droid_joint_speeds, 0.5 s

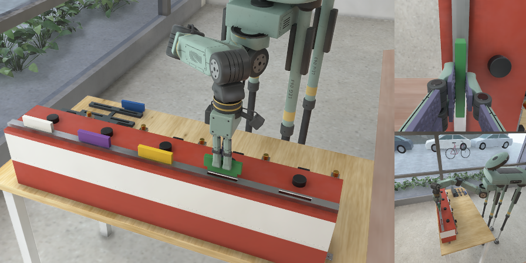R joints 14 115 -86 66 -68 103 -47, 773 227 1028, 0 0 -100, -98 -22 0, 11. Torso joints 607. Base. Camera 1514 627 1679, -69 -45 -56, -55 83 2

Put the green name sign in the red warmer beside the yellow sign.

[0.03, -0.05, -0.02, 0.08, -0.02, -0.06, 0.04, 1.00, 0.000, 0.000, 0.000, 0.000]
